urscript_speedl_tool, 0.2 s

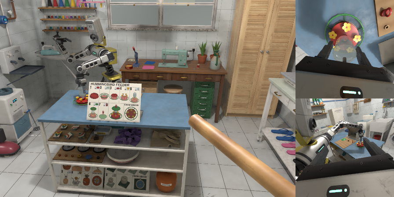R -882 434 2414, 72 7 -69, -69 -6 -72, 110. L -587 764 1836, 0 100 0, 69 0 -73, 70. Base. Camera 880, 0 42 91, 100 0 0

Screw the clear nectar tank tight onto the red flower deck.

speedl(in_tool([0.000, 0.000, 0.000, 0.00, 0.00, 0.00]), a=5) # right
rq_move(0) # right
speedl(in_tool([0.000, 0.000, 0.000, 0.00, 0.00, -0.48]), a=5) # left
rq_move(92) # left
set_base([0.000, 0.000, 0.00])
